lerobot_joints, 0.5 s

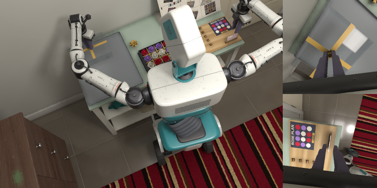R joints 109 79 -106 101 -86 92 -77, 413 -447 127, 0 0 -100, -99 -15 0, 22. L joints 98 49 -97 57 95 -92 -28, 567 445 134, 0 1 -100, -59 -81 -1, 13. Torso joints 280. Base. Camera -426 208 1461, 40 0 -92, -24 -96 -11
{"right_j1.pos": 108.7, "right_j2.pos": 78.8, "right_j3.pos": -105.7, "right_j4.pos": 101.1, "right_j5.pos": -85.8, "right_j6.pos": 91.6, "right_j7.pos": -76.8, "right_grip.pos": 17, "left_j1.pos": 97.9, "left_j2.pos": 49.3, "left_j3.pos": -97.2, "left_j4.pos": 57.1, "left_j5.pos": 94.6, "left_j6.pos": -91.5, "left_j7.pos": -28.2, "left_grip.pos": 10, "t1.pos": 280.5, "forward.pos": 0.0, "left.pos": 0.0, "turn_left.pos": 0.0}

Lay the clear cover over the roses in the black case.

{"right_j1.pos": 108.7, "right_j2.pos": 78.9, "right_j3.pos": -105.7, "right_j4.pos": 101.1, "right_j5.pos": -85.8, "right_j6.pos": 91.7, "right_j7.pos": -76.9, "right_grip.pos": 17, "left_j1.pos": 101.6, "left_j2.pos": 49.2, "left_j3.pos": -96.0, "left_j4.pos": 79.8, "left_j5.pos": 96.9, "left_j6.pos": -94.3, "left_j7.pos": -5.5, "left_grip.pos": 0, "t1.pos": 279.9, "forward.pos": 0.0, "left.pos": 0.0, "turn_left.pos": 0.0}
